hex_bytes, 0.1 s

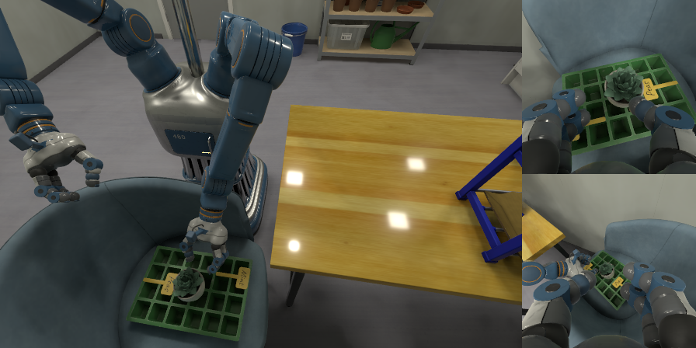R -388 386 283, 55 55 -62, -82 22 -53, 31, tips 0 -27 116, 15 26 118, -15 26 118. L -177 639 217, -24 70 -67, -94 0 33, 50, tips 0 36 116, 15 -37 118, -15 -36 117. Camera 1292, -2 78 62, 100 3 0

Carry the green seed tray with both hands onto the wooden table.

7C683D88876878387BC7C8007E382780081381A80081381A7FE77D8178317C77D4C298007C9800800835801800829800
